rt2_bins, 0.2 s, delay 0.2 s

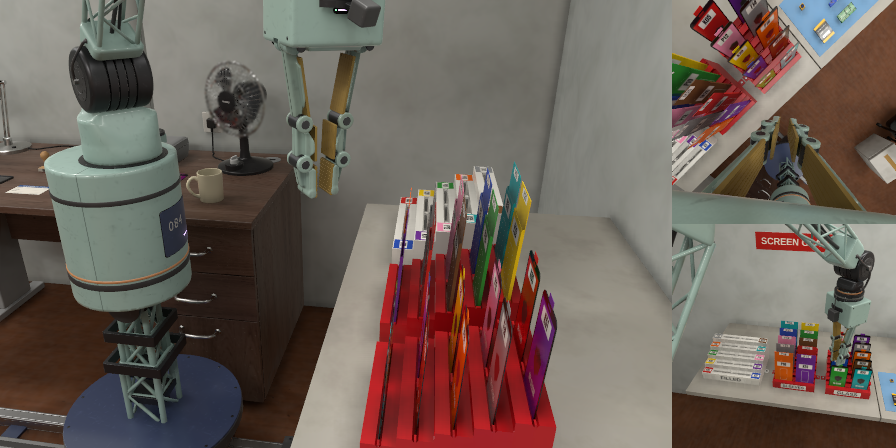R 592 -477 305, -5 0 -100, -78 -63 4, 18. Base. Camera 731 -1137 535, -16 90 -40, 99 17 0

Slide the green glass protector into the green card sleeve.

0 154 121 117 127 129 99 229 128 128 128
